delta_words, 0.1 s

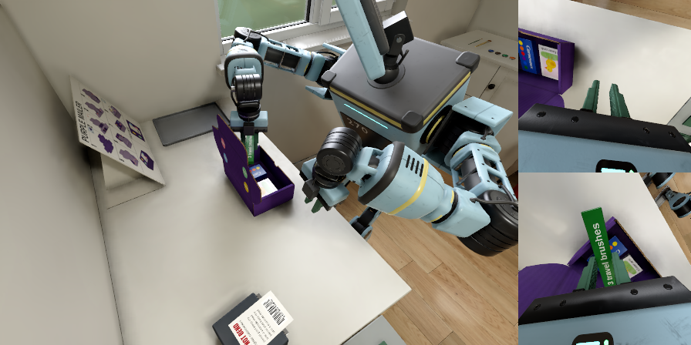R -38 573 671, -1 100 1, 100 1 0, 27. L 129 545 409, -9 99 15, 49 17 -86, 20. Base. Camera 1512, -1 72 69, 100 1 0

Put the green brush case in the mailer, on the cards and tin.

R right 17 down 5 near 47 cw 2 close 5 L right 0 B500500500
